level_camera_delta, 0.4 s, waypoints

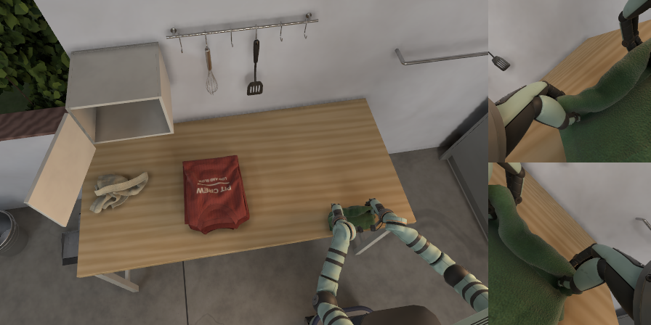R 579 1495 542, -10 98 19, -15 -21 97, 6, tips 14 27 105, 18 46 105, 2 47 104. L 428 1496 521, 12 97 23, 15 21 -97, 5, tips 14 -31 104, 17 -48 104, 3 -49 104. Base. Camera 2335, 0 89 46, 100 0 0

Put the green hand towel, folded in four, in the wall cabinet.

R499499507501500500503t499498499i500506500m501506501 L499498506501500500505t499505500i501495501m500496501 B500500500
